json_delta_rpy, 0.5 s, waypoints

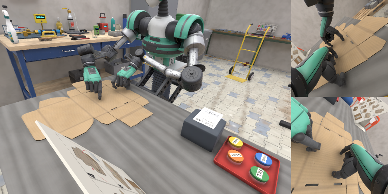R 533 21 17, 0 0 -100, 28 96 0, 47, tips 15 5 125, 14 91 125, 6 44 73, -10 41 65, -22 40 59. L 394 32 7, 19 1 -98, -98 -2 -19, 37, tips 16 -10 110, 15 -80 110, 6 -43 75, -10 -40 66, -21 -39 60. Base. Camera 871 670 409, -64 -59 -49, -70 71 7

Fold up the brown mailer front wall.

{"right": {"position": {"x": 0.6, "y": -2.8, "z": -18.1}, "rotation": {"roll": -1.7, "pitch": 1.1, "yaw": 0.0}, "grip": 0.52, "thumb": {"thumb_x": 0.0, "thumb_y": -2.8, "thumb_z": -0.1}, "index": {"index_x": 1.2, "index_y": 0.5, "index_z": 0.3}, "middle": {"middle_x": 0.0, "middle_y": 0.0, "middle_z": 0.1}, "little": {"little_x": 0.2, "little_y": 0.0, "little_z": 0.1}}, "left": {"position": {"x": 12.0, "y": 1.8, "z": 22.6}, "rotation": {"roll": 0.7, "pitch": -23.0, "yaw": -0.2}, "grip": 0.24, "thumb": {"thumb_x": 0.7, "thumb_y": -5.0, "thumb_z": -1.2}, "index": {"index_x": 0.0, "index_y": 0.4, "index_z": 0.1}, "middle": {"middle_x": 0.0, "middle_y": 0.0, "middle_z": 0.1}, "ring": {"ring_x": -0.1, "ring_y": 0.2, "ring_z": 0.5}, "little": {"little_x": 0.4, "little_y": 0.0, "little_z": 0.6}}, "base": {"forward": 0.4, "left": 0.0, "turn_left": 0.0}}
